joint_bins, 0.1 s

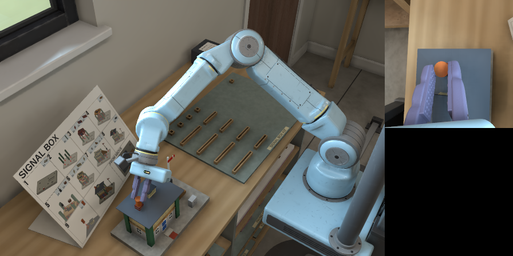R joints -7 50 56 93 -11 35 114, 443 482 195, -18 67 -72, 98 21 -6, 16. Torso joints 543. Base. Camera -74 943 1062, 43 -60 -68, -82 -58 0

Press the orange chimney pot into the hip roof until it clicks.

128 129 127 127 128 128 128 24 128 128 128 128
